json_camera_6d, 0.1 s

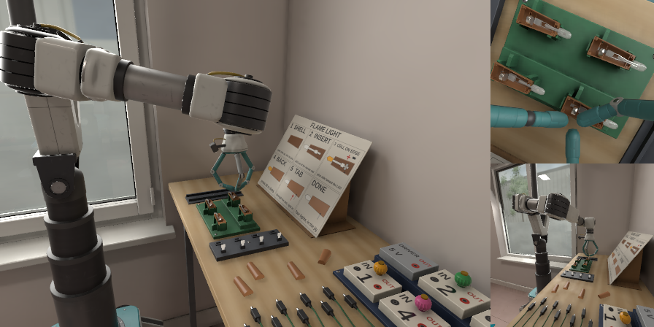R -27 106 1039, 4 98 19, -25 -17 95, 11, tips 0 -12 167, 10 6 168, -10 6 167. Base. Camera 492, 0 -95 -33
{"arm": {"position": [-0.027, 0.106, 1.039], "rotation": [-0.966, 0.089, -0.241, -0.254, -0.175, 0.951], "gripper": 0.011, "thumb": [0.000, -0.012, 0.167], "index": [0.010, 0.006, 0.168], "middle": [-0.010, 0.006, 0.167]}, "base": [0.000, 0.000, 0.000]}

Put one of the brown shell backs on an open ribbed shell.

{"arm": {"position": [-0.015, 0.102, 1.023], "rotation": [-0.935, 0.100, -0.340, -0.354, -0.185, 0.917], "gripper": 0.011, "thumb": [0.000, -0.012, 0.167], "index": [0.010, 0.006, 0.168], "middle": [-0.010, 0.006, 0.167]}, "base": [0.000, 0.000, 0.000]}
